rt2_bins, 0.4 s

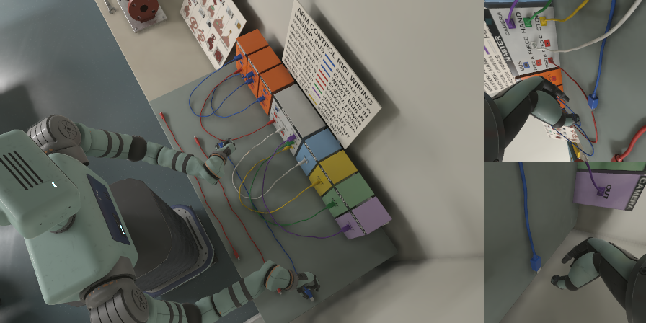R 486 -476 879, 4 -76 -64, 100 5 -1, 18, tips 13 18 104, 13 61 105, 5 36 62. L 473 159 879, 2 76 -65, -100 3 1, 17, tips 12 -19 105, 13 -60 106, 5 -37 62. Base. Camera 307 -291 2058, 16 28 -95, 88 -48 1

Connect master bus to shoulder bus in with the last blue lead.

0 128 128 124 128 127 125 199 128 128 128 128 128 128 128 128 128 128 128 124 130 127 132 200 128 128 128 128 128 128 128 128 128 128 128 128
